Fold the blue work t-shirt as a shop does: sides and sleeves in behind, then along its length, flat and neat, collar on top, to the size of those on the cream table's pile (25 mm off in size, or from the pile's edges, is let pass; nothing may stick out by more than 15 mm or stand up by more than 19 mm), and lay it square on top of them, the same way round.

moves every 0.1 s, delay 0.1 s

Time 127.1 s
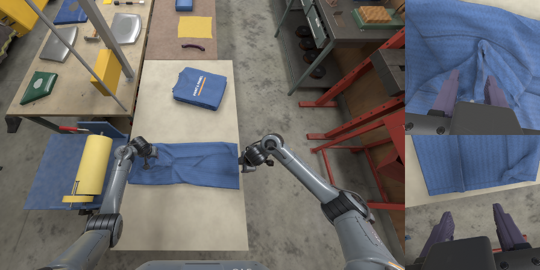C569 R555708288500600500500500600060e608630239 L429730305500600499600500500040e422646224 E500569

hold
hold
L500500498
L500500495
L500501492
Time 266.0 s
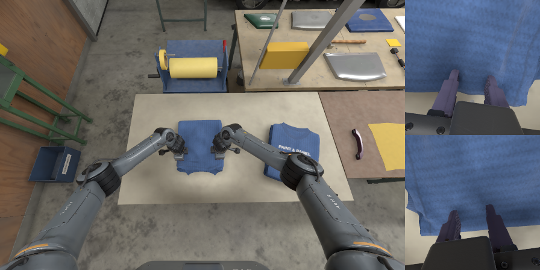C569 R524727307500600500499500600040e577623267 L471731306500600499502499400040e422627261 E500569

R500511500
R500508499
R500505500
R500502500
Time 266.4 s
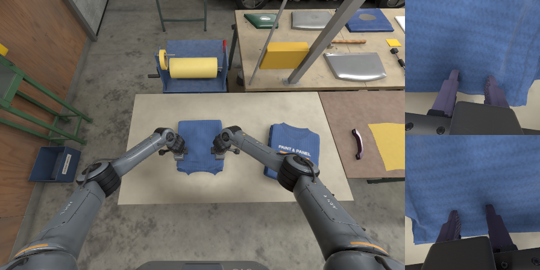C569 R524731307500600500498500600040e575624266 L471731306500600499502499400040e422627261 E500569

hold
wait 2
R500500497 L500501497
R500500494 L500501494
R500501491 L500501491
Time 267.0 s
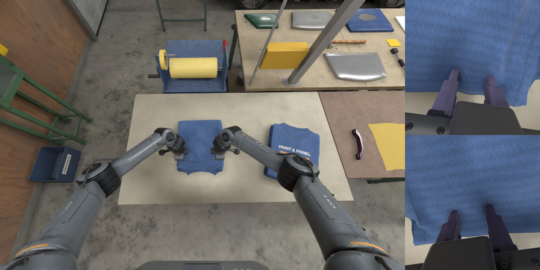C569 R524731307500600500499500600040e575625266 L471731306500600499502499400040e421627261 E500569

R500501489 L500501489
R501501487 L500501487
R501501484 L500501484
R500501481 L500501481
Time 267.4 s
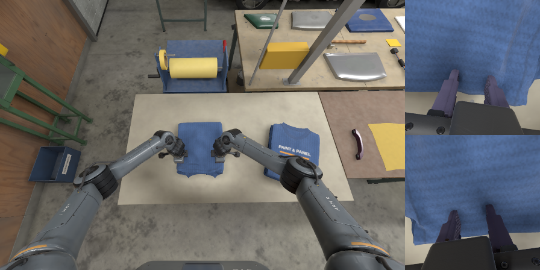C569 R524731303500600500499500600040e578626264 L471731302500600500502500400040e419628259 E500569

R500501480 L501501479
R500501478 L500501478
R501501476 L500501476
R500500476 L500501475
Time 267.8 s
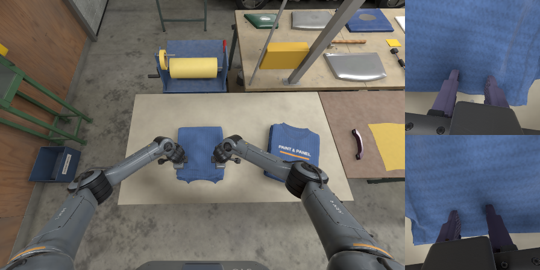C569 R525731294500600500499500600040e583628261 L471731293500600500502500400040e414630255 E500569

R500500476 L501501475
R500501476 L501500475e490502492
R501501476e509502494 L500501475
R500500476 L500501475
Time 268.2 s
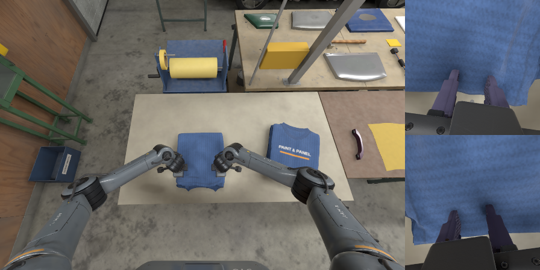C569 R525731283500600500499500600040e588629256 L471731283500600500502500400040e410631250 E500569

R501500477 L500501475
R501501475 L500501476
R500501475 L500501476
R500501476 L501500476
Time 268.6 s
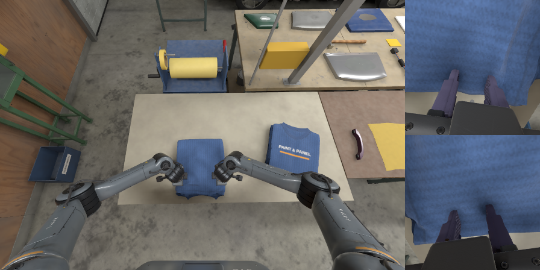C569 R525731273500600500499500600040e592630253 L471731272500600500502500400040e406632246 E500569

R500501476 L501500476
R501500478 L500501477
R501500480 L500501479
R500501481 L501500482
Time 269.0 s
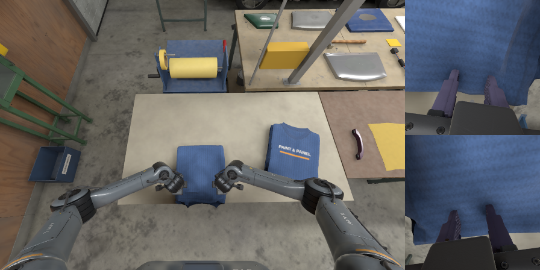C569 R525731263500600500499500600040e595632249 L471731262500600499502499400040e403633241 E500569

R500501484 L500501484
R500501487 L500501487
R500500489 L500500489
R500500491 L500501491
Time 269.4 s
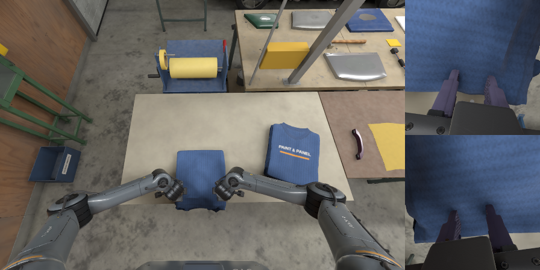C569 R525731256500600500498500600040e596633246 L471731255500600500502500400040e401634238 E500569

R500501494 L500501493
R500500497
L500500499
R500501499
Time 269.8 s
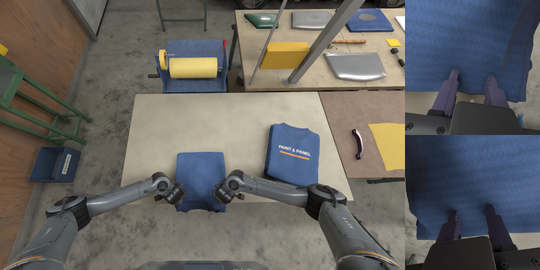C569 R525731253500600500499500600040e597633245 L471731252500600499502499400040e400634236 E500569

R500501499
hold
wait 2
R500498500 L500498500
R500495500 L500495500501500500500
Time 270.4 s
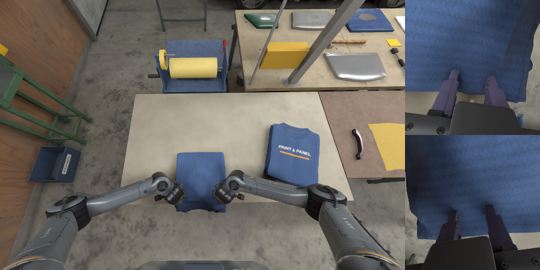C569 R525731253500600500498500600040e597633245 L471731252500600499502499400040e400634236 E500569

R500492500501500500500 L500492500
R500489501 L500490500501500500500
R500487502501500500500 L500487501501500500500
R500486502 L500486502502500500500
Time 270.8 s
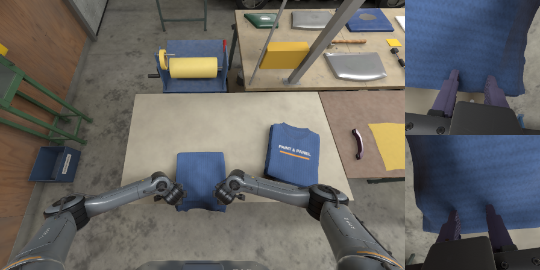C569 R525727253500600501498499600040e598633245 L471727252500600501502501400040e399633236 E500569

R500485502502500500500 L500485502502500500500
R500486503e501497505 L501486502502500500500
R500491502 L501492501e501505490
Le503511475
